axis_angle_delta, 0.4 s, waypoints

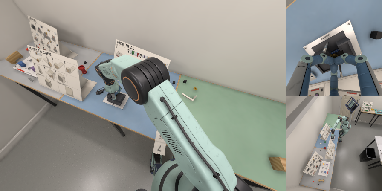R 421 454 50, 0 1 -100, 97 26 0, 1, tips 0 -9 130, 7 4 130, -8 4 130. Base. Head 5 59. Camera 38 214 706, 52 5 -85, 10 -100 0

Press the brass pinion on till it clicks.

position: 0.0 0.0 2.3; rotation: -0.76 0.65 0.01 0.5; gripper: 2.0; thumb: 0.0 -1.0 0.3; index: 0.9 0.5 0.3; middle: -0.8 0.5 0.3
base: 0.0 0.0 0.0
